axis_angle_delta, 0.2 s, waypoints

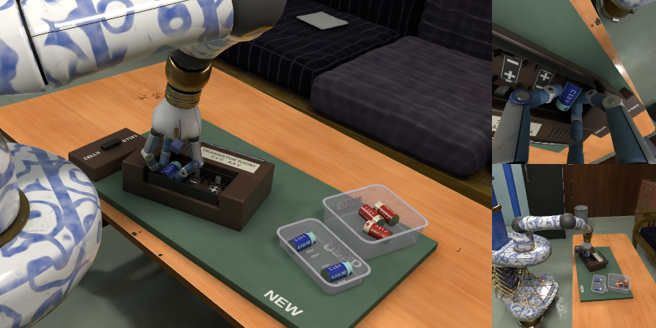R 438 284 516, -10 13 -99, -58 80 16, 18, tips 0 -28 146, 6 9 143, -6 9 144. Base. Camera 29 -635 1164, 45 72 -53, 87 -48 10

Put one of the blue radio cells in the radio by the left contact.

position: 0.2 -0.2 0.2; rotation: 0.81 0.57 0.15 3.2; gripper: 2.0; thumb: 0.0 -0.3 0.0; index: 0.2 -0.1 0.0; middle: -0.1 0.0 -0.1
base: 0.0 0.0 0.0
